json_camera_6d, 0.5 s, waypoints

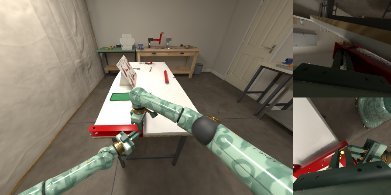R -33 165 555, 3 83 56, -31 54 -78, 17. L -43 198 571, 72 -41 55, -69 -38 61, 10. Base. Head 0 35. Camera 533, 0 -82 -57
{"right": {"position": [-0.033, 0.165, 0.555], "rotation": [0.951, 0.148, -0.273, -0.309, 0.539, -0.784], "gripper": 0.017}, "left": {"position": [-0.043, 0.198, 0.571], "rotation": [0.040, 0.826, 0.563, -0.689, -0.385, 0.614], "gripper": 0.010}, "base": [0.000, 0.000, 0.000], "head": [0.001, 0.612]}

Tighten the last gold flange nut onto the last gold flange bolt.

{"right": {"position": [-0.032, 0.164, 0.557], "rotation": [0.998, -0.055, 0.022, 0.049, 0.555, -0.831], "gripper": 0.000}, "left": {"position": [-0.041, 0.198, 0.572], "rotation": [0.044, 0.827, 0.560, -0.689, -0.381, 0.617], "gripper": 0.000}, "base": [-0.001, 0.000, 0.000], "head": [0.001, 0.612]}
